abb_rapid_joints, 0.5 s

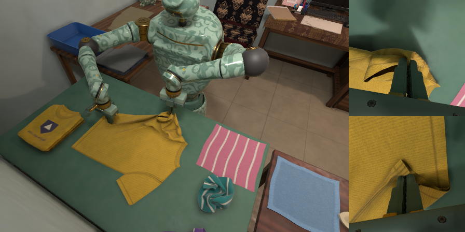R joints 105 32 -97 89 -122 99 27, 585 -161 778, 0 0 -100, 0 -100 0, 2. L joints 142 29 -122 124 131 -75 111, 435 116 866, 0 0 -100, -13 99 0, 4. Torso joints 168. Base. Camera 962 391 1541, -57 -29 -77, -48 87 3
T_ROB_R: MoveAbsJ [104.7,32.3,-96.7,88.9,-122.1,98.6,26.5], vmax, fine, tool0;
T_ROB_R: g_MoveTo 2.3;
T_ROB_L: MoveAbsJ [142.0,29.0,-121.9,124.0,130.5,-75.2,110.5], vmax, fine, tool0;
T_ROB_L: g_MoveTo 3.5;
Set_torso [167.7];
Set_base [0.0,0.0,0.0];

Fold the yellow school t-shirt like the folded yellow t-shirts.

T_ROB_R: MoveAbsJ [107.1,34.1,-96.4,91.9,-121.4,100.7,26.5], vmax, fine, tool0;
T_ROB_R: g_MoveTo 5.1;
T_ROB_L: MoveAbsJ [142.0,29.0,-121.9,124.0,130.6,-75.2,110.6], vmax, fine, tool0;
T_ROB_L: g_MoveTo 0.0;
Set_base [0.0,-0.1,0.0];
